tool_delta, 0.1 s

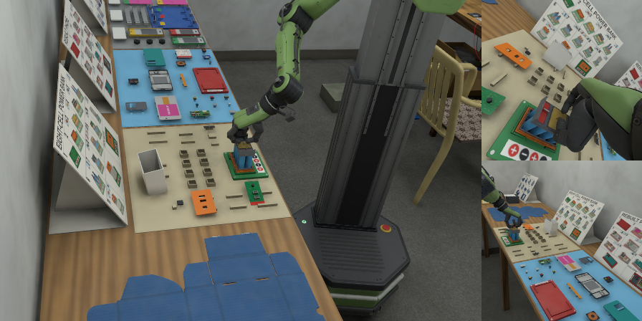R 91 838 1242, -3 99 13, -99 -2 -15, 5, tips 17 33 106, 18 61 108, 7 44 69, -10 42 61. Base. Camera 922, 6 59 81, 99 -10 0

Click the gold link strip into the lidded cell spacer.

R500498503499503495501t500500500i500500500m499500505r500499505 B500500500
